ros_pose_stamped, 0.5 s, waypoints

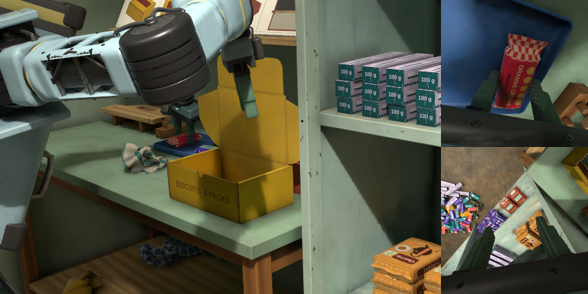R 415 -321 284, 16 -7 -99, 30 95 -1, 60. L 564 496 32, 7 30 -95, -38 89 26, 43. Base. Camera -43 -1342 521, 35 90 -26, 92 -38 -6
right_pose: {position: {x: 0.4151, y: -0.3213, z: 0.2836}, orientation: {x: 0.150, y: 0.985, z: -0.020, w: 0.084}}
right_gripper: {position: 0.0599}
left_pose: {position: {x: 0.5635, y: 0.4959, z: 0.0318}, orientation: {x: -0.186, y: 0.970, z: 0.144, w: 0.062}}
left_gripper: {position: 0.0435}
base: {forward: 0.0000, left: 0.0000, turn_left: 0.000}

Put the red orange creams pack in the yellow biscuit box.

right_pose: {position: {x: 0.4152, y: -0.3206, z: 0.2837}, orientation: {x: 0.148, y: 0.985, z: -0.017, w: 0.083}}
left_pose: {position: {x: 0.5062, y: 0.4464, z: 0.0936}, orientation: {x: -0.167, y: 0.978, z: 0.101, w: 0.074}}
left_gripper: {position: 0.0379}
base: {forward: 0.0000, left: 0.0001, turn_left: 0.000}
